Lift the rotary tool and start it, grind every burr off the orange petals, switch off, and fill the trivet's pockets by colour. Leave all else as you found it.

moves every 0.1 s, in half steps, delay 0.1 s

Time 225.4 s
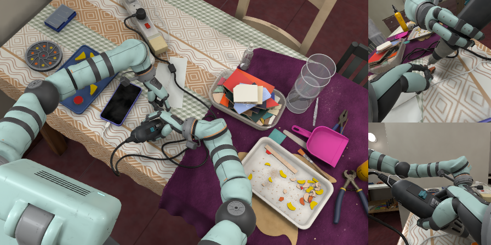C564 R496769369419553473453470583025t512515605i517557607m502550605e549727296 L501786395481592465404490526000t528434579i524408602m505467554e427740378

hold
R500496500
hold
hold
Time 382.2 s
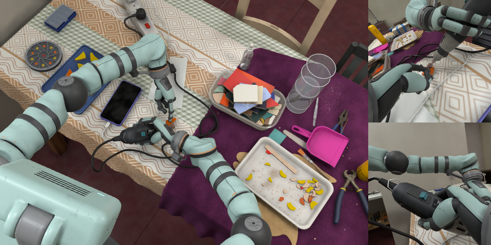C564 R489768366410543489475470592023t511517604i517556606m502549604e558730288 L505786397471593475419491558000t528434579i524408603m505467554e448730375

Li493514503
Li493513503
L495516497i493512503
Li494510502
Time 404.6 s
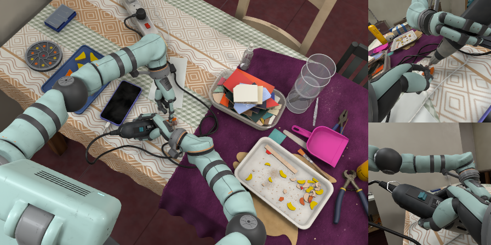C564 R489770371409542494480470593023t511517604i517556606m502549604e555732289 L505786397471593475419491558000t528434579i524408602m505467554e448730375

hold
Li493511503
hold
hold
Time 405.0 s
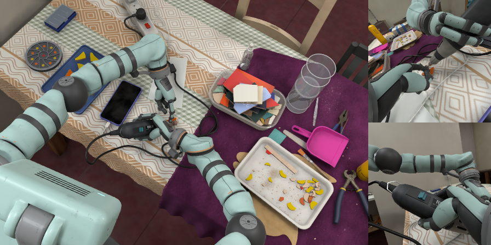C564 R489770371409542494480470593023t511517604i517556606m502549604e555732289 L505786396471592475419491558000t528434579i524408601m505467554e448730375

Li493511504
hold
Li493512504
R500498500 Li493513504
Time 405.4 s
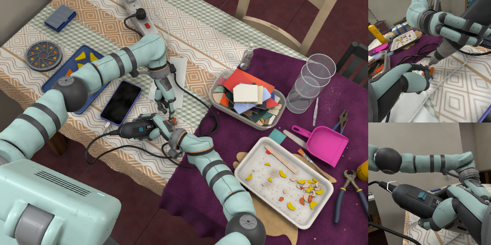C564 R489770371409542494480470593023t511517604i517556606m502549604e555732289 L505786397471593475419491558000t528434579i524407602m505467554e448730375

hold
R500496500
hold
R501496502
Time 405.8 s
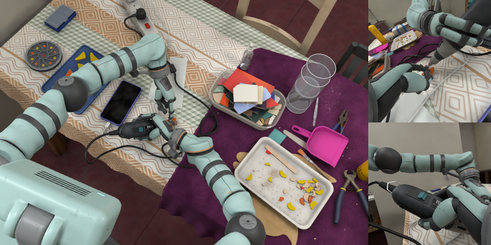C564 R489770371409542494480470593023t511517604i517556606m502549604e555732289 L505786397471593475419491558000t528434579i524408602m505467554e448730375

R501496502500502500500
hold
R500498500 Li493512503
hold
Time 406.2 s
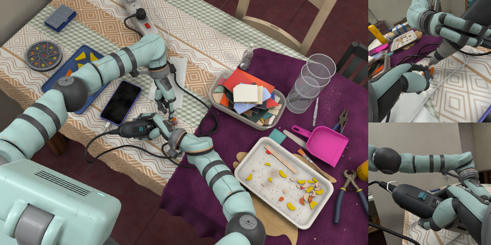C564 R489770371409542495481470594023t511517604i517556606m502549604e555732289 L505786397471593475419491558000t528434579i524408602m505467554e448730375

hold
R500496500
hold
hold
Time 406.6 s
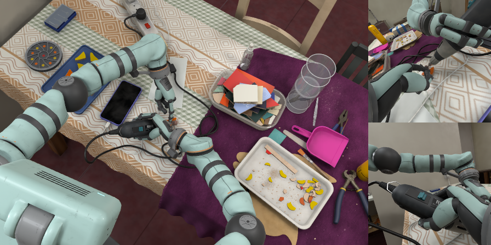C564 R488770371409542495481470594023t511517604i517556606m502549604e555732289 L505786397471593475419491558000t528434579i524408602m505467554e448730375

hold
R501496502
hold
hold
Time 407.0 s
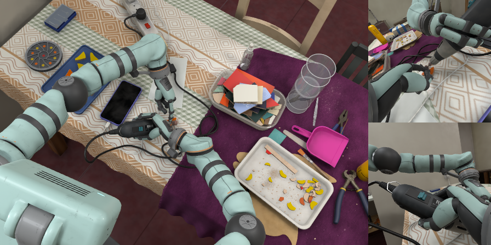C564 R489770371409542495481470594023t511517604i517556606m502549604e555732289 L505786397471593475419491558000t528434579i524408602m505467554e448730375

R500498500500502500500 Li493512502
hold
R500496500
hold
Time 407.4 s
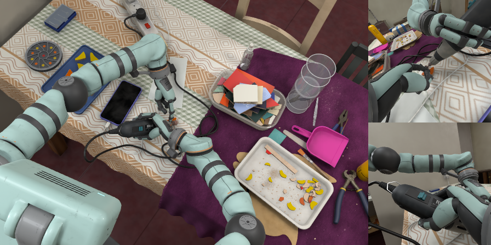C564 R488770372409542496482470594023t511517604i517556606m502549604e555733289 L505786396471592475419491558000t528434579i524408601m505467554e448730375

Li494511503
hold
R498498501
hold
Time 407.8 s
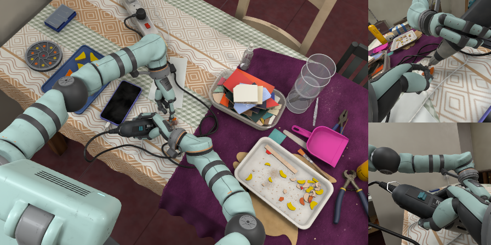C564 R488770372409542496482470594023t511517604i517556606m502549604e555733289 L505786396471592475419491558000t528434579i524408601m505467554e448730375

R501496502500502497500 Li493511504
hold
R500496500500500500500 Li493512504
Li493513504
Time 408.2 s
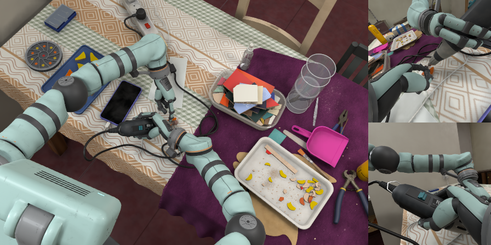C564 R488770372410543497483470594023t511517604i517556606m502549604e555732289 L505786397471593475419491558000t528434579i524407602m505467554e448730375

hold
hold
hold
hold
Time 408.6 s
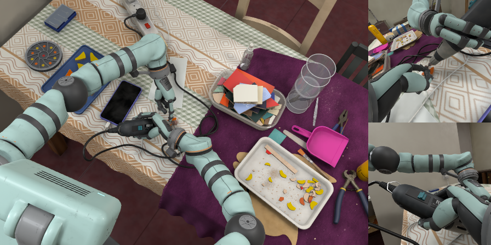C564 R488770372409542497483470594023t511517604i517556606m502549604e555733289 L505786397471593475419491558000t528434579i524408602m505467554e448730375

hold
hold
hold
R501496502 Li493512503
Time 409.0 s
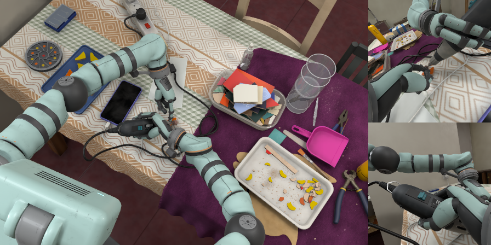C564 R488770372409542497483470594023t511517604i517556606m502549604e555733289 L505786397471593475419491558000t528434579i524408602m505467554e448730375

hold
R500498500500502500500
R500498500
hold
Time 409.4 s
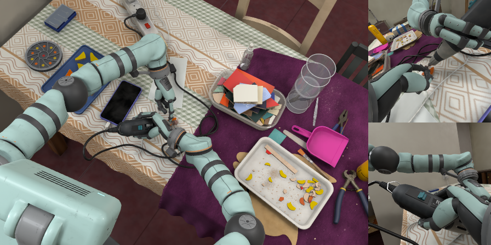C564 R488770372409542498484470594023t511517604i517556606m502549604e555733289 L505786397471593475419491558000t528434579i524408602m505467554e448730375

hold
R498496501 Li494512502
hold
hold
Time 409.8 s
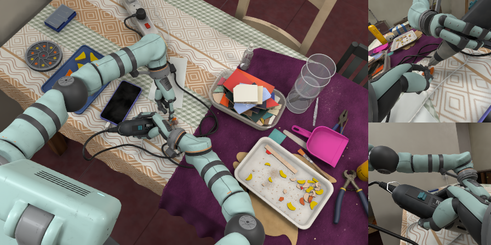C564 R488770373409542498484470594023t511517604i517556606m502549604e555733289 L505786397471593475419491558000t528434579i524408602m505467554e448730375

R501496502500502500500
Li493511503
hold
hold
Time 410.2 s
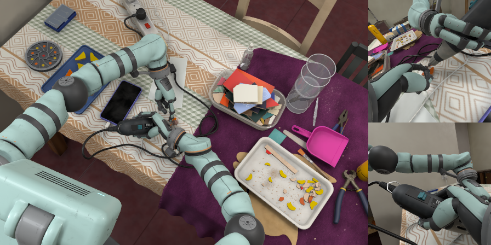C564 R488770373409542499485470594023t511517604i517556606m502549604e555733289 L505786396471592475419491558000t528434579i524408601m505467554e448730375

hold
Li493511504
hold
R498498501 Li493512504
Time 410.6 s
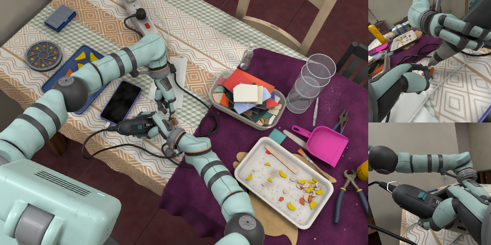C564 R488770373409542499485470594023t511517604i517556606m502549604e555733289 L505786397471592475419491558000t528434579i524408601m505467554e448730375

R500498503500502500500 Li493513504
hold
hold
hold
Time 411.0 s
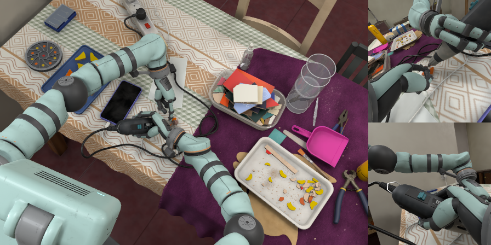C564 R488770373409542500486470594023t511517604i517556606m502549604e555733289 L505786397471593475419491558000t528434579i524408602m505467554e448730375

hold
R500496500 Li494512503
hold
hold
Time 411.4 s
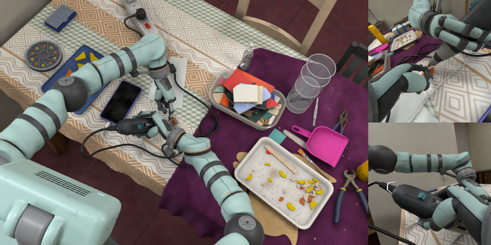C564 R488770373409542500486470594023t511517604i517556606m502549604e555733289 L505786397471593475419491558000t528434579i524408602m505467554e448730375

R500496500
R500496500500502500500
hold
hold
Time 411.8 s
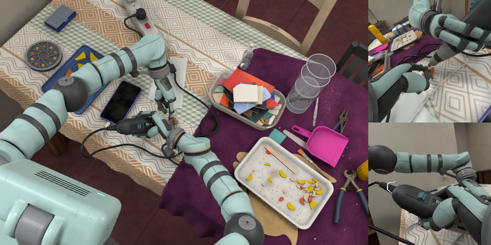C564 R488770373409542501487470595023t511517604i517556606m502549604e555734289 L505786397471593475419491558000t528434579i524408602m505467554e448730375

hold
hold
hold
hold
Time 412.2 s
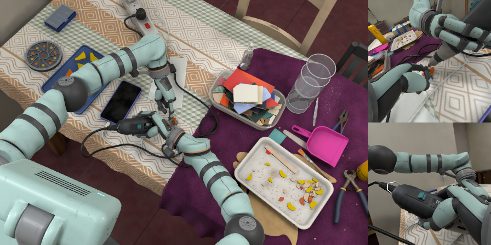C564 R488770373409542501487470595023t511517604i517556606m502549604e555734289 L505786397471593475419491558000t528434579i524408602m505467554e448730375

R501496502 Li493512502
hold
hold
R500498500
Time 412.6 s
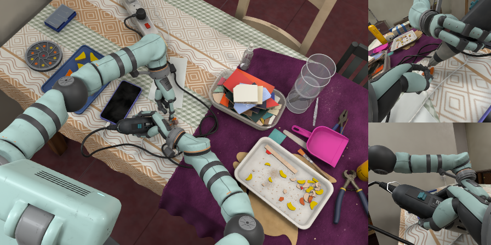C564 R488770374409542501487470595023t511517604i517556606m502549604e555734289 L505786396471592475419491558000t528434579i524408601m505467554e448730375

Li493511503
hold
hold
R500496503
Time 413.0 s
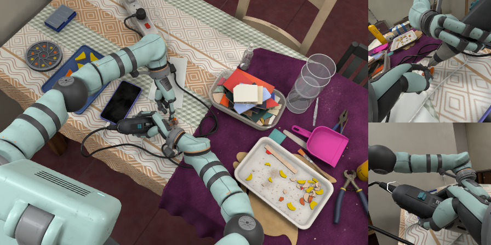C564 R488770374409542501487470595023t511517604i517556606m502549604e554734289 L505786396471592475419491558000t528434579i524408601m505467554e448730375

R500496503500502497500 Li493511504
hold
R500496500500500500500 Li493512504
hold
